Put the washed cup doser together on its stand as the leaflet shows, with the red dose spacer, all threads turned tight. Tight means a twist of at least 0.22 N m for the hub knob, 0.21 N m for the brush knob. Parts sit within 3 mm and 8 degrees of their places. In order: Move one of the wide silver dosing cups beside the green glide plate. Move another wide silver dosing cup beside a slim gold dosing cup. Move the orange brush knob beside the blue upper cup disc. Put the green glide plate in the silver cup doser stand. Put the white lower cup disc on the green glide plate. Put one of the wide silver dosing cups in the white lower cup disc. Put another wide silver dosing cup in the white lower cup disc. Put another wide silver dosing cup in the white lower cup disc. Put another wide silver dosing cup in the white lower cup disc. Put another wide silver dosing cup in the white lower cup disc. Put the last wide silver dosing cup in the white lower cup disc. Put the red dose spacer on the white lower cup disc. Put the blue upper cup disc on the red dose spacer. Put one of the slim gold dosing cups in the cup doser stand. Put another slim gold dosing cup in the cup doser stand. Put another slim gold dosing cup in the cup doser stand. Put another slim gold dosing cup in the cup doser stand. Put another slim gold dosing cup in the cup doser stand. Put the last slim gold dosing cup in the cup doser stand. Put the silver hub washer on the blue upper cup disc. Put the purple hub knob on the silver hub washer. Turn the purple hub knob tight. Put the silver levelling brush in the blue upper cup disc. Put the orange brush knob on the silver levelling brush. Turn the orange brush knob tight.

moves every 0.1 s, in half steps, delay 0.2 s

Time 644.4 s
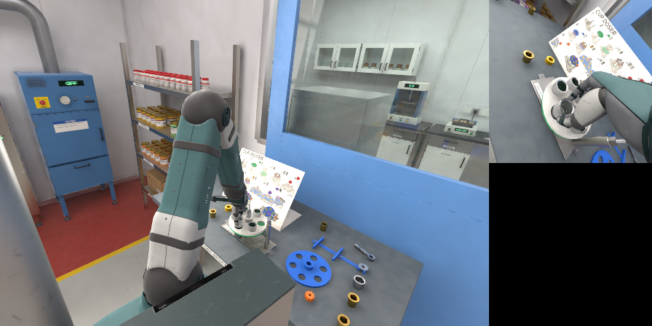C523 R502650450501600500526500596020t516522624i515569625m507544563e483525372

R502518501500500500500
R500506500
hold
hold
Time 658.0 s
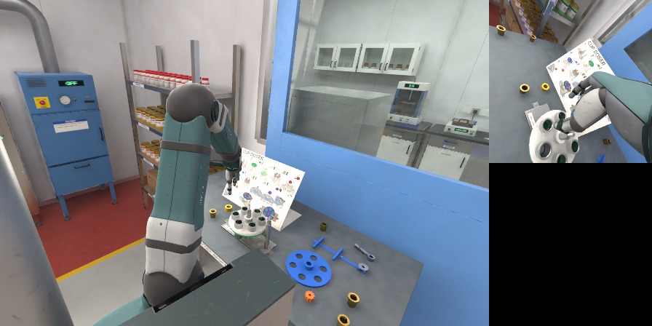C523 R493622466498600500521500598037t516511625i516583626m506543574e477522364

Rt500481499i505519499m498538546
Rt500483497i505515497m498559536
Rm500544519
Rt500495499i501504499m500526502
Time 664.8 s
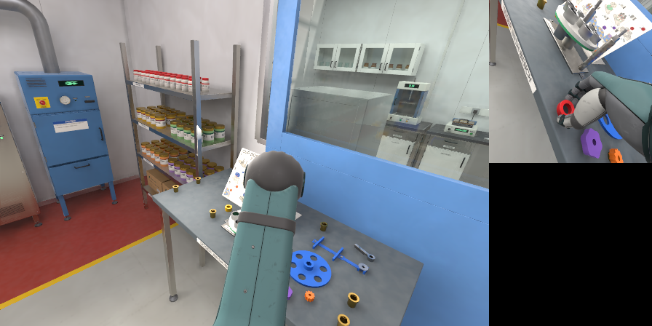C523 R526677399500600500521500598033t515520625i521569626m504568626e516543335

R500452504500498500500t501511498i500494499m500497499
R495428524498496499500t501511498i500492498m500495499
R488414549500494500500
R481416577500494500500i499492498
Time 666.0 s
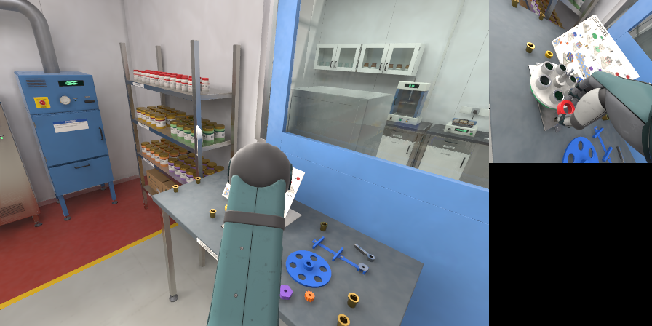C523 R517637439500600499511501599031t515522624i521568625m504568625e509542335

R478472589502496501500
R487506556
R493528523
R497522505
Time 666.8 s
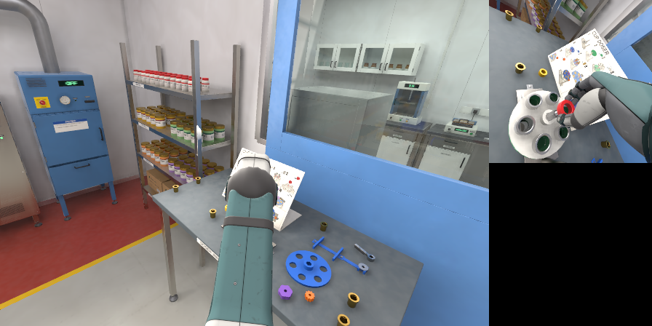C523 R512633460500600500507500600031t515522624i521568625m504568625e508556346

R499500502500498500500
R498504504
R499518502
R500530500500500500500
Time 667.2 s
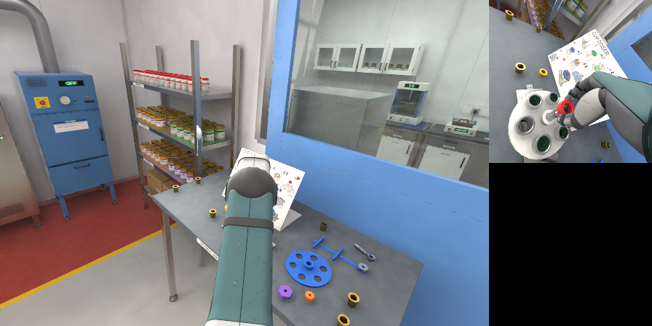C523 R511633460500600500506500600031t515522624i521568625m504568625e508556347

R500538500
R500540500
R500540500
R500542500
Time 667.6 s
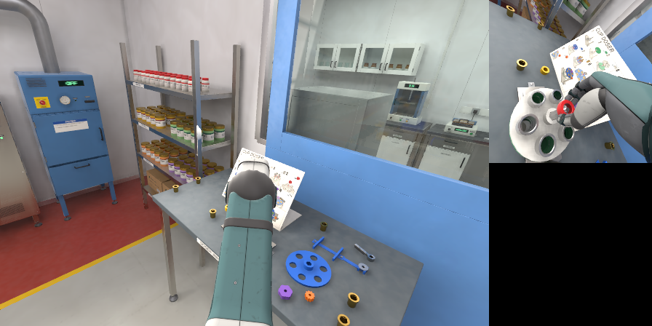C523 R511639460500600500506500600031t515522624i521568625m504568625e508558348

R500544500
R500540500
R500524500
hold
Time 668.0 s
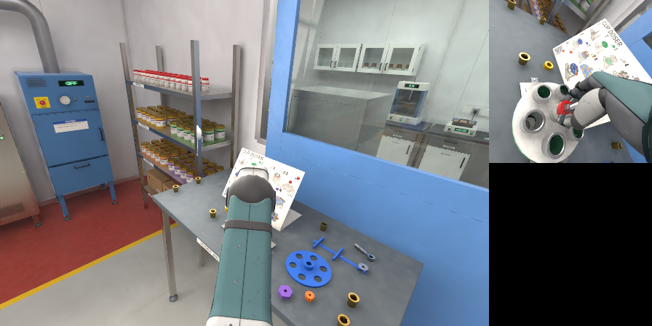C523 R511648460500600499506501600031t515521625i521567625m504567625e508562350

hold
hold
R500496500t500509498i500496499m500498499
R500488500t500503500i500499500m500499500
R500466500t500499500i500501500m500501500
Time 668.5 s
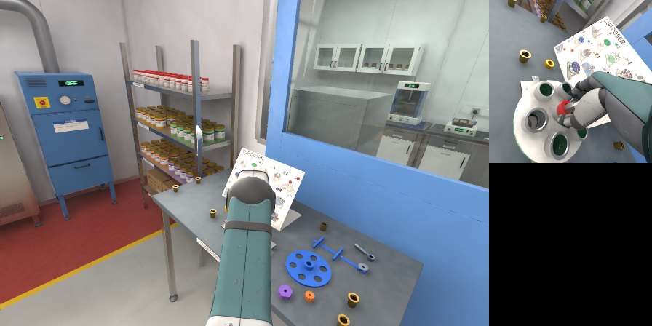C523 R511650460500600500506500600031t515521624i521567625m504568625e508563350

R500442500t500497500i500503500m500503500
R500410500t500495500i500505500m500505500
R506392496t500488500i500514500m500514500
R538416471500506500500t500492500i500512500m500512500
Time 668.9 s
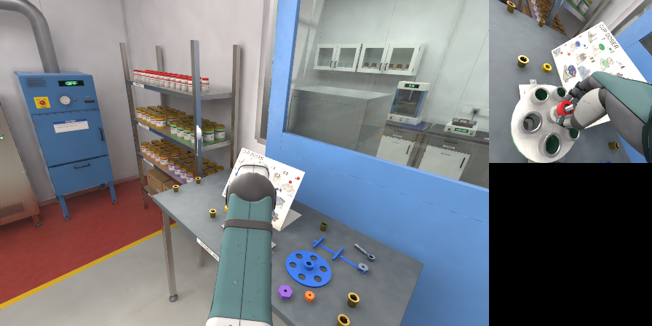C523 R511641460500600500506500600036t515519625i521569625m504570625e508560349

R573458448500512500500t500496500
R596504433500516500500
R605532428500518500500
R607546424497520501500
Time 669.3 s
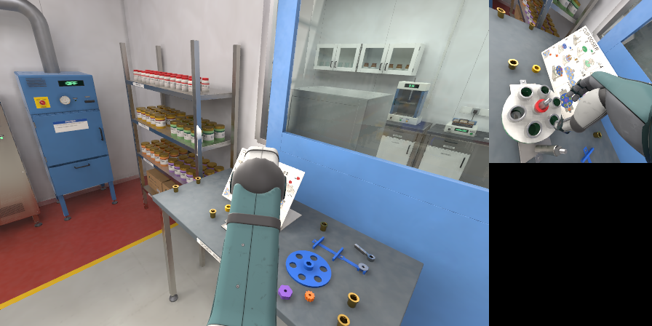C523 R524628451500600500514499599056t515511625i521582625m504583625e512547339

R609546424497520501500
R609548424500520500500
R608554427500520500500
R601568431498520499500
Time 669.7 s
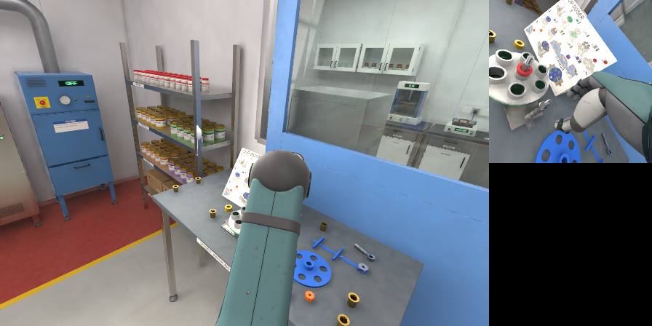C523 R544636437500600500527500596056t515511625i521582625m504583625e518542334

R592582437498518499500
R576596447500516500500
R559598459500512500500
R540584472
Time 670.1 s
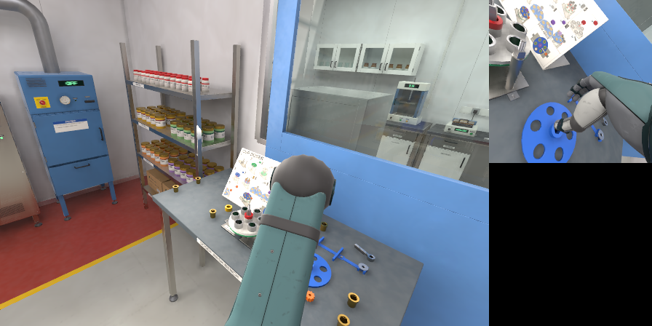C523 R565654422499600500541500591056t515511625i521582625m504583625e529545333

R524560483500504500500
R511530492500502500500
R504508495
R503500499
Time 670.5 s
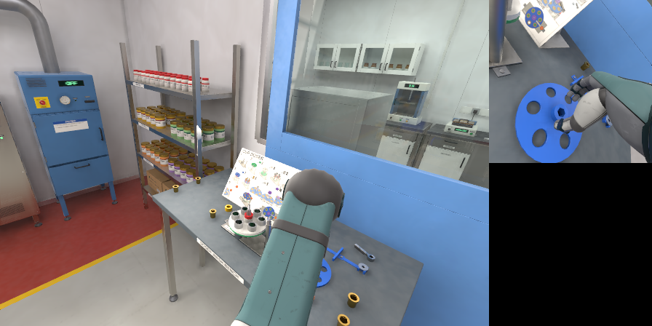C523 R570668418499600500545501589056t515511625i521582625m504583625e534551336

hold
R502502501t500507500i500495500m500495500
R500512500
R500524500t500506500i500495500m500495500
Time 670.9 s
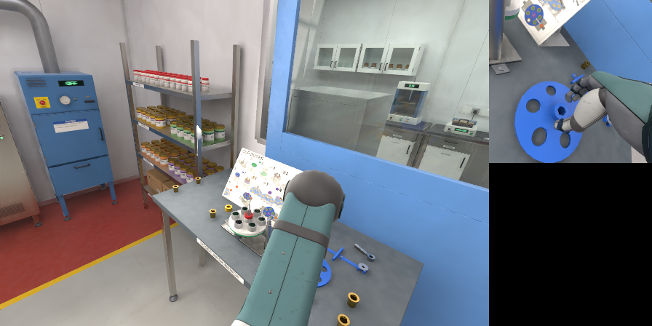C523 R571668418500600500545500589056t515511625i521582625m504583625e534552336

R500530500t500504500i500495500m500495500
R500528500t500504500i500495500m500495500
R500516500t500504500i500495500m500495500
Rt500505500i500495500m500495500
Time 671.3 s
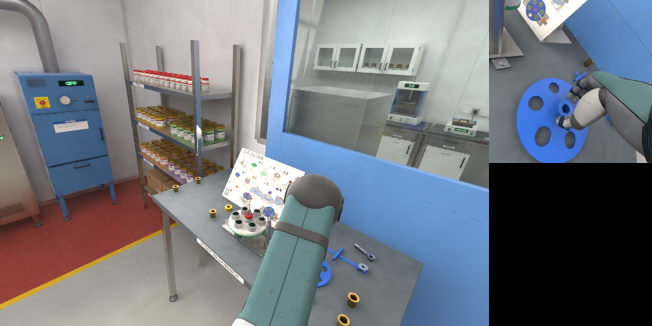C523 R571673418500600499545501590042t515518625i521575625m504576625e535554338

Rt500505500i500495500m500495500
Rt500500499i500495500m500495500
Rt500502499i500499500m500499500
Rt500510498i500495499m501498499
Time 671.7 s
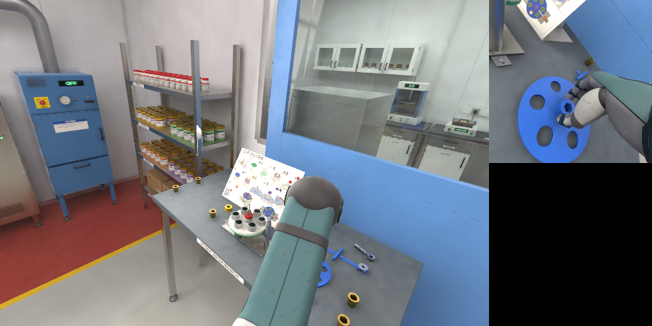C523 R571674418500600500545500590034t515521625i521569626m504569626e535556339

Rt501519496i500491498m501496498
Rt502524494i499487497m500494498
R500496500i499487496m500493497
R500488500i499486496m500492497
R500470500t502518496i500488497m501493498
R501448498t501515497i500491498m500495499
R507422490500502500500t501517496i499490497
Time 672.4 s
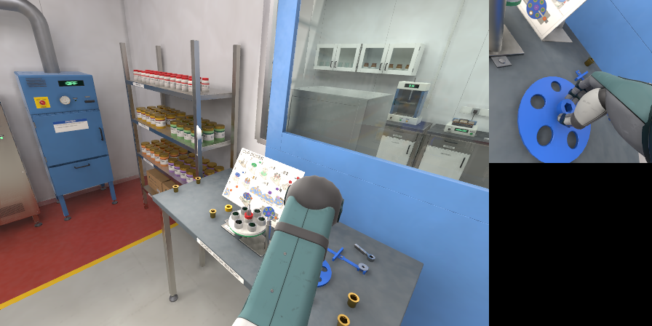C523 R571674418500600500545500590030t515524624i521569625m504569625e535555338

R516404476500504500500t501519495i499488497m500493498
R530400456500508500500t502521494i499487496
R541404437500512500500t502522494i499486496m501492497
R550408428500514500500
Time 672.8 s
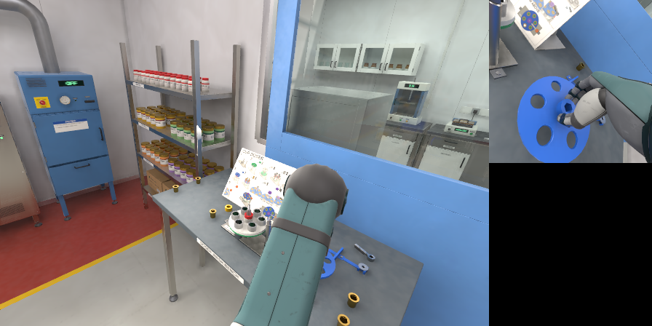C523 R573656415500600500547500589031t515523624i521569625m504569625e533542328

R551410425499516502500
R552412423497516501500
R552414423498516499500
R550418427500516500500
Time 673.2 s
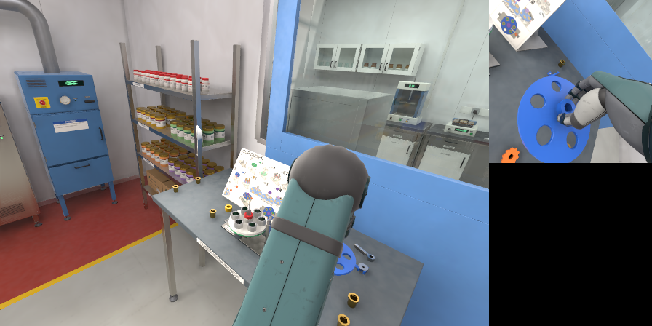C523 R581639402500600501555500584030t516524624i521569625m504569625e531533317

R545426433500514500500
R536442448497510501500
R526462464497508501500
R516480481
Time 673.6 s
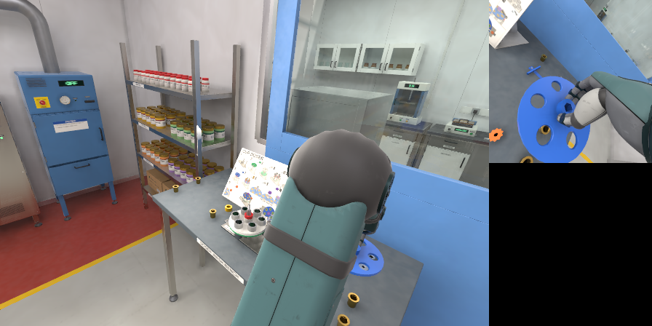C523 R592621386500600501564499576030t516524624i521569625m504569625e527524302

hold
hold
hold
B502500501
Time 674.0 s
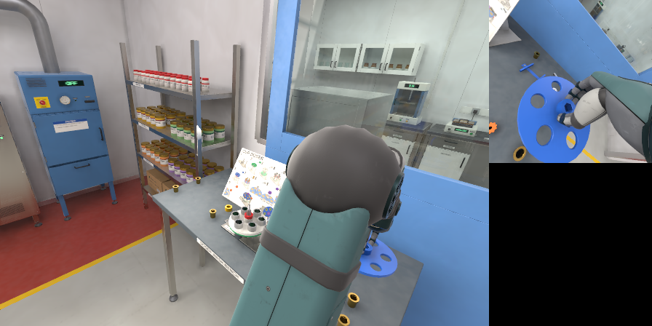C523 R594617382500600500566501575030t516524624i521569625m504569625e526523300

B509500503
B519500505
B529500504
B538500504
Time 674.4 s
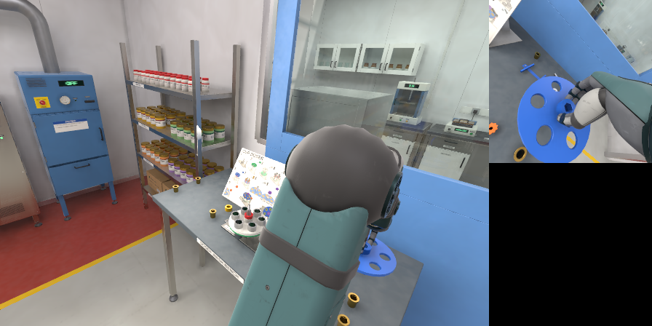C523 R593617384499600500566500575030t516524624i521569625m504569625e525523302

B546500507
B553500510
R499498502 B560500512
B565500514
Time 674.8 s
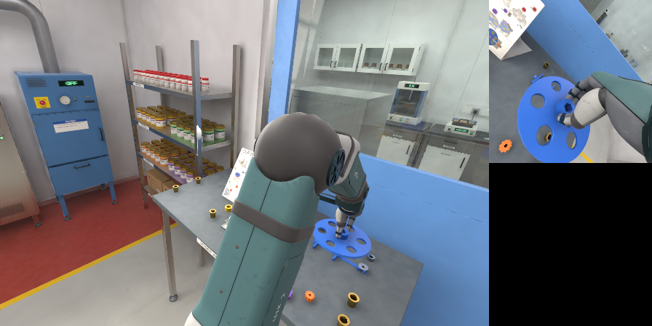C523 R579617403500600500563501578030t516524624i521569625m504569625e514523321

B568500517
B570500518
B570500519
B569500519
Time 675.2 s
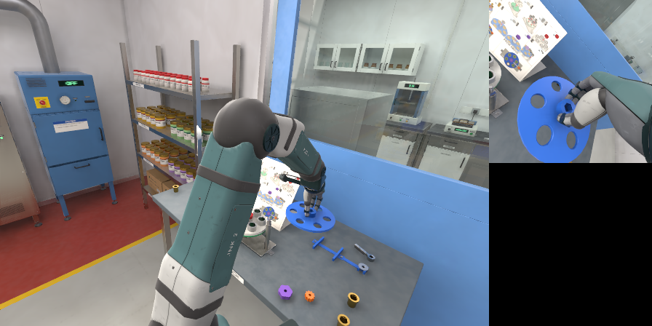C523 R559617431500600500559501581030t516524624i521569625m504569625e497523346

R498498499 B566500520
B562500519
R501498498 B556500518
Rt500521494i500486496 B549500516
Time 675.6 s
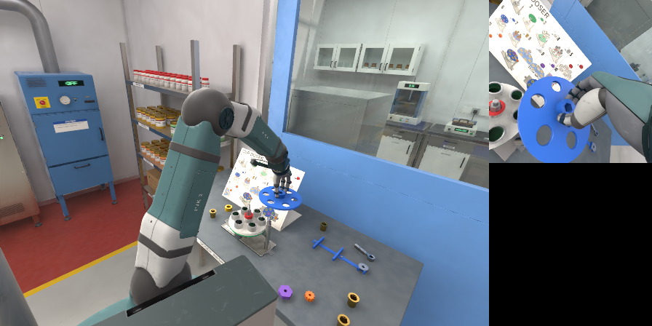C523 R539617456500600499555501583030t516524624i521569625m504569625e483523364

B541500513
B532500510
B523500507
B513500504
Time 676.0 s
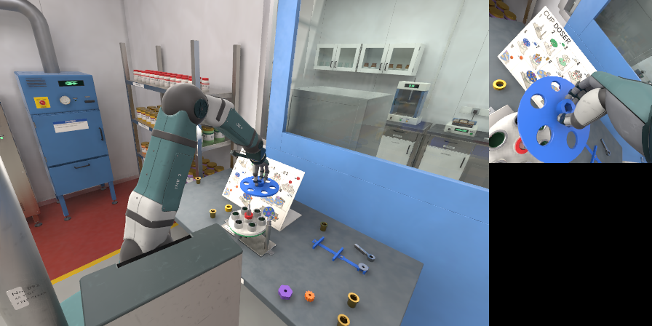C523 R519617477500600499551501586030t515524624i522569625m504569625e466523385

hold
hold
hold
hold
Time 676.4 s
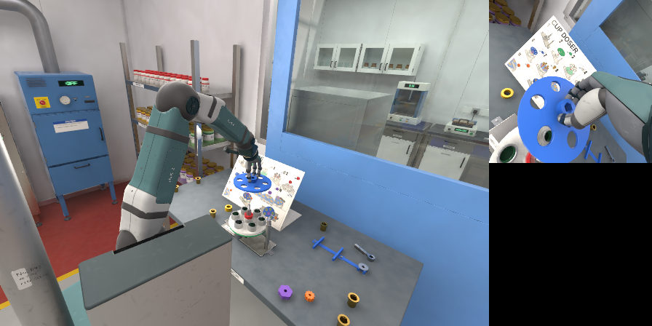C523 R514617482500600499550501586030t515524624i522569625m504569625e464523387

hold
hold
Rt502521494
hold
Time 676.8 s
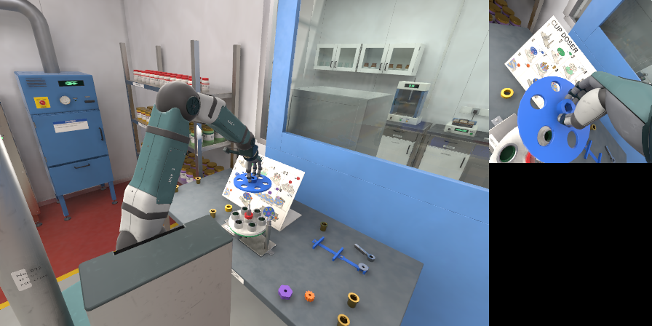C523 R514617481500600499550501586030t515524624i522569625m504569625e464523387

hold
R498502481500502500500
R495508460500504500500
R491514436500506500500
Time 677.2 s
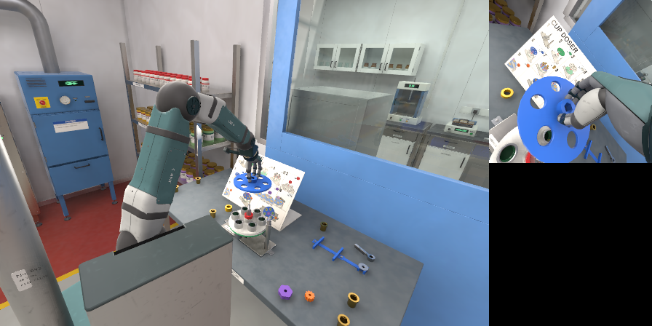C523 R514617481500600500550501586030t515524624i522569625m504569625e464523387

R489520420500506500500
R491532421500508500500
R491540434500506500500
R497542461
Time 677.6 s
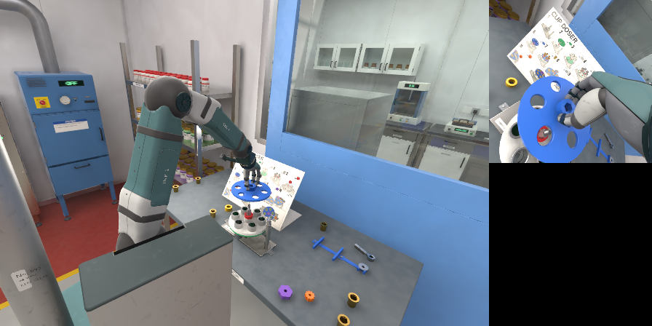C523 R512622465500600500555500584030t515524624i522569625m504569625e460519378

R500536482
R501522494
hold
R500498500500500500500
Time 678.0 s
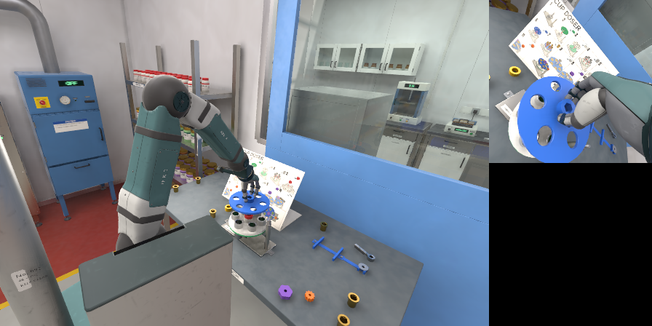C523 R511630460500600500556500583030t515524624i522569625m504569625e461520378

hold
R502500501
R500502500t503521494
R500504500
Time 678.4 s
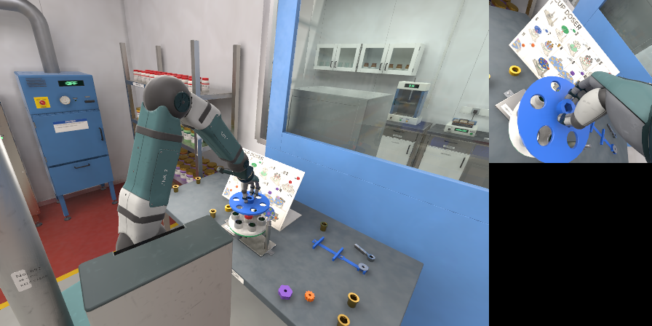C523 R512630460500600500556500583030t515524624i522569625m504569625e461520379

R500514500
R500524500
R500530500
R500532500
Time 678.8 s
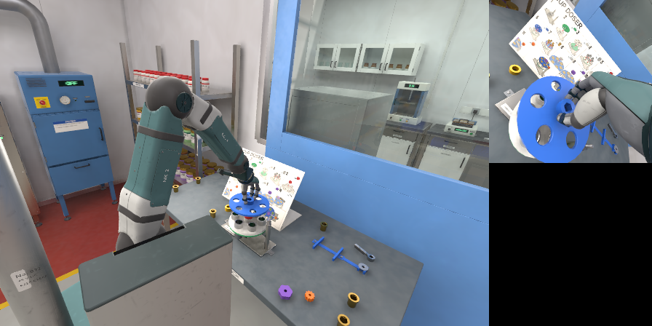C523 R512633460500600500556500583030t516524624i522569625m504569625e462521381

R498532499
R498532499
R500530500
R500528500
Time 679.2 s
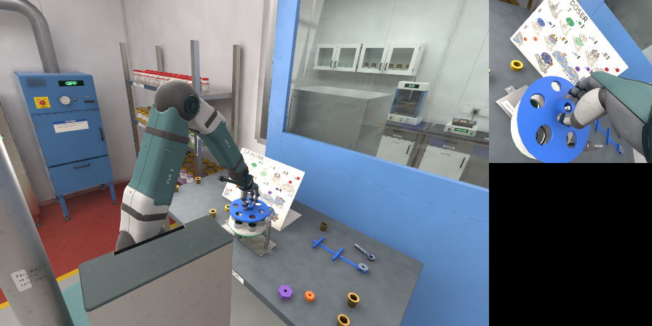C523 R511640460500600500556500583030t516524624i522569625m504569625e465523385

R500516500
hold
hold
R500500500t501516496i499490497m500494498
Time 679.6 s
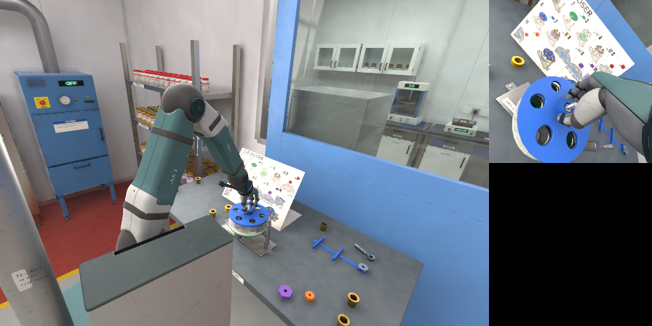C523 R512644460500600500556500583030t516524624i522569625m504569625e467524387

Rt500506499i500496499m500498499
Rt500499500i500501500m500501500
Rt500497500i500503500m500503500
Rt500495500i500505500m500505500
Rt500488500i500513500m500513500
Rt499490500i500511500m500510500
Rt499494500i499506500
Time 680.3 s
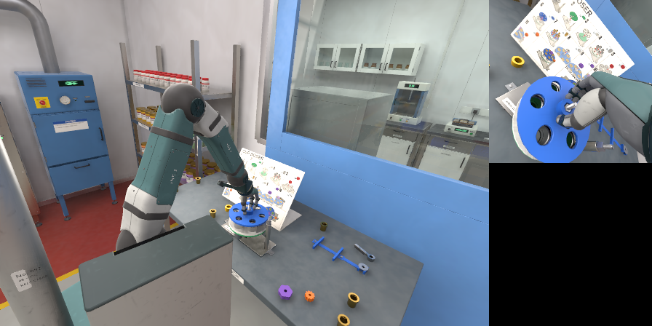C523 R512644460500600500556500583039t516519625i522574625m504574625e467524387

hold
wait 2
R500496500
R500490500
R500478500
